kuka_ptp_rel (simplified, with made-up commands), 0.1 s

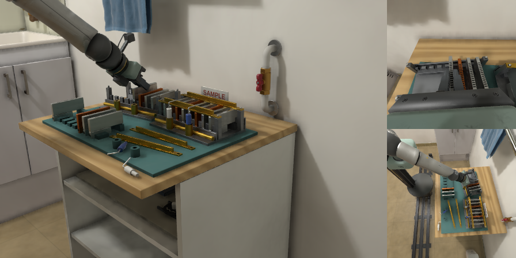R joints -118 -59 -139 91 -137 -9 -98, 678 -291 88, 75 14 -65, 18 -98 0, 8. Torso joints 455. Base. Camera -59 -1367 400, 62 71 -34, 75 -66 -2

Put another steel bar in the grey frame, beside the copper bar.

PTP_REL {A1 0.08, A2 -0.72, A3 0.18, A4 -0.22, A5 -0.12, A6 0.30, A7 -0.41}
GRIP(0.0)
